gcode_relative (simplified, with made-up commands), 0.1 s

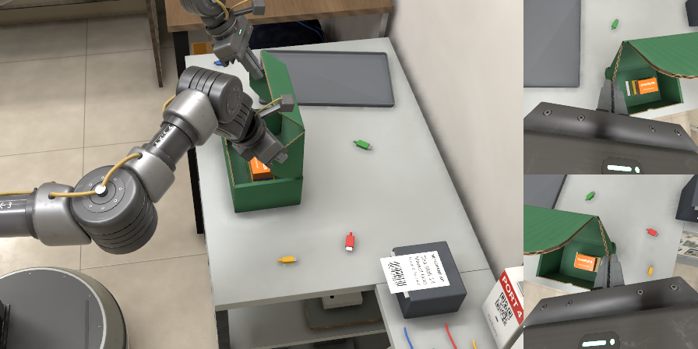R 716 -112 191, 49 21 -84, 40 -91 1, 2. L 710 128 193, 50 -19 -84, -36 -93 -1, 2. Base. Camera 544 -898 1120, 11 62 -78, 99 -16 1

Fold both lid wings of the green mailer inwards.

T1 G91 G1 X-1.8 Y4.1 Z0.1 A0.1 B0.1 C-4.3 S0.2
T2 G91 G1 X-0.5 Y-4.1 Z0.0 A-0.2 B-0.4 C4.1 S0.2
